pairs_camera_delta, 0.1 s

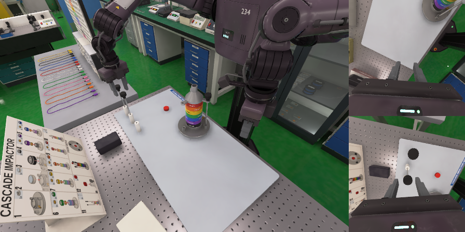R -241 -117 756, 7 71 70, 65 -56 51, 46. L 214 37 496, 7 71 70, 52 -62 58, 35. Base. Camera 652, -7 -71 -70

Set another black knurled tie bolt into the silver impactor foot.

R: position x=-1 y=+9 z=+7 rotation rx=-0.1 ry=+0.0 rz=+0.1 | L: position x=+0 y=+0 z=+0 | base forward=+0 left=+0 turn_left=+0.0
